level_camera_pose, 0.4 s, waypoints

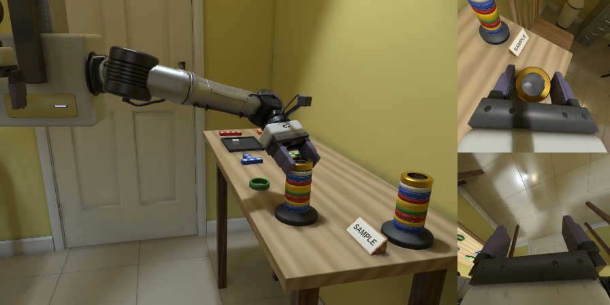R -467 120 690, 0 100 0, -100 0 -3, 94. L 163 260 738, 43 57 -70, -85 0 -52, 63. Base. Camera 394, 0 31 95, 100 -1 0
R383530423500600500400500497094 L541565435543557430415500448063 B500500500

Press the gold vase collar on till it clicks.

L540562435542557430414500448072
